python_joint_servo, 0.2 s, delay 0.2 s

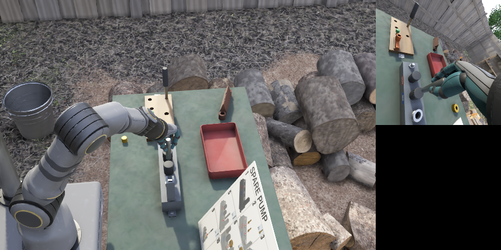R joints 14 28 61 124 96 -19 -110, 378 297 166, -1 1 -100, 74 67 0, 8, tips 13 27 104, 20 48 105, 5 48 106. Torso joints 580. Base. Camera 357 -706 1194, 6 73 -68, 100 -9 -1
arm.servo_j([0.250, 0.485, 1.058, 2.163, 1.676, -0.332, -1.925])
arm.gripper.move(0.008)
arm.move_thumb(0.013, 0.027, 0.104)
arm.move_index(0.020, 0.048, 0.105)
arm.move_middle(0.005, 0.048, 0.106)
torso.move(0.580)
base.move(0.000, 0.000, 0.000)

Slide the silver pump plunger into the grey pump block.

arm.servo_j([0.253, 0.484, 1.059, 2.164, 1.679, -0.331, -1.927])
arm.gripper.move(0.000)
arm.move_thumb(0.014, 0.037, 0.101)
arm.move_index(0.019, 0.042, 0.104)
arm.move_middle(0.005, 0.043, 0.103)
base.move(0.006, -0.025, 0.000)
